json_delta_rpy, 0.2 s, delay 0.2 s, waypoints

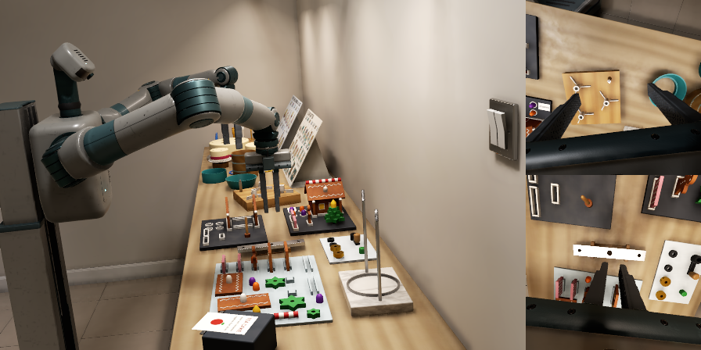R 610 -175 138, 0 0 -100, 100 -8 0, 21. L 553 451 226, 0 0 -100, -28 96 0, 128. Base. Camera 411 -1873 643, 10 97 -23, 99 -13 -8

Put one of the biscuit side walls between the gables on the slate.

{"right": {"position": {"x": 6.0, "y": -111.6, "z": -30.0}, "rotation": {"roll": -0.3, "pitch": 0.0, "yaw": 1.7}}, "left": {"position": {"x": 0.0, "y": -0.4, "z": 0.4}, "rotation": {"roll": 0.4, "pitch": 0.0, "yaw": -0.5}}, "base": {"forward": 0.0, "left": 0.1, "turn_left": 0.0}}
